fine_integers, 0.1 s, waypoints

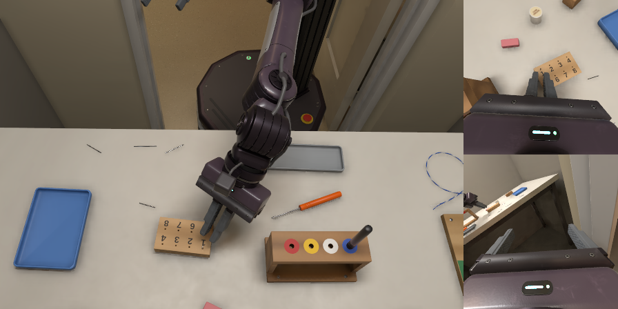R 338 -85 9, 87 45 -20, 37 -86 -34, 110. L 590 500 50, 59 19 -78, 29 -96 -1, 10. Camera 714 679 721, -32 -37 -87, -81 59 5
33752,-8527,863,-20999,-1367,-15665,11000,58969,49991,4951,-28345,-4214,-9896,1011

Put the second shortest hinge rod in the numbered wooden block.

33738,-8506,862,-20985,-1364,-15675,11000,56705,48785,5956,-27537,-2253,-9346,1011
